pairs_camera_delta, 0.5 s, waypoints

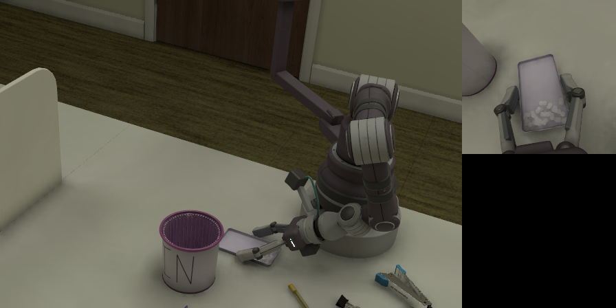R 36 146 1173, -79 25 56, 41 -46 79, 56. Camera 757, 8 -84 -53

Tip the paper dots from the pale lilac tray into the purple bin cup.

position x=+2 y=-45 z=-33 rotation rx=+0.0 ry=+0.3 rz=+0.0 grip=-3
